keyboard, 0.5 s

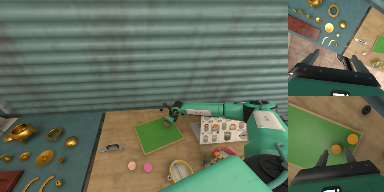R 190 727 528, -18 97 14, 59 0 80, 54. L -547 286 241, 0 100 0, 94 0 34, 110. Base. Head -20 40. Camera 788, 0 65 76, 100 0 0

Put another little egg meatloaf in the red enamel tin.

R> d1 f13 w1
